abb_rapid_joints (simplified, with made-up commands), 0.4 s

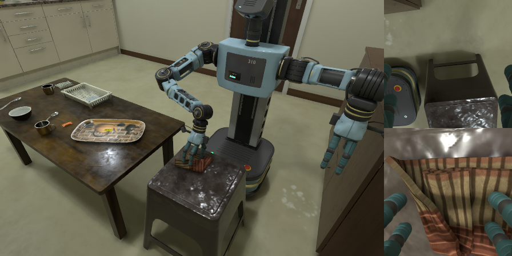R joints 69 26 -91 100 52 -79 -102, 487 -49 10, 31 -1 -95, -95 1 -31, 83, tips 18 -50 131, 19 49 131, -19 50 131, -19 -49 131. L joints 108 66 -89 77 -87 108 7, 489 446 277, 0 0 -100, 100 -9 0, 112, tips 19 66 131, 19 -66 131, -19 -66 131, -19 66 131. Torso joints 370. Camera 1128 350 705, -69 -44 -57, -54 84 1
T_ROB_R: MoveAbsJ [69.2,26.1,-91.0,99.5,51.6,-79.4,-101.7], v10, fine, tool0;
T_ROB_R: g_MoveTo 83.1;
T_ROB_R: Set_thumb [18.5,-49.9,130.9];
T_ROB_R: Set_index [18.6,49.4,131.0];
T_ROB_R: Set_middle [-18.6,49.7,131.0];
T_ROB_R: Set_ring [-18.6,-49.5,131.0];
T_ROB_L: MoveAbsJ [108.0,66.3,-89.1,77.4,-86.8,108.3,6.7], v10, fine, tool0;
T_ROB_L: g_MoveTo 111.7;
T_ROB_L: Set_thumb [18.6,66.1,131.0];
T_ROB_L: Set_index [18.6,-66.0,131.1];
T_ROB_L: Set_middle [-18.6,-66.0,131.1];
T_ROB_L: Set_ring [-18.6,66.1,131.0];
Set_torso [370.2];

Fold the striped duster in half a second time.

T_ROB_R: MoveAbsJ [68.9,26.2,-91.2,99.8,51.1,-79.2,-101.2], v10, fine, tool0;
T_ROB_R: g_MoveTo 61.1;
T_ROB_R: Set_thumb [18.5,-36.9,130.9];
T_ROB_R: Set_index [18.6,37.5,131.0];
T_ROB_R: Set_middle [-18.6,37.7,131.0];
T_ROB_R: Set_ring [-18.6,-37.5,131.0];
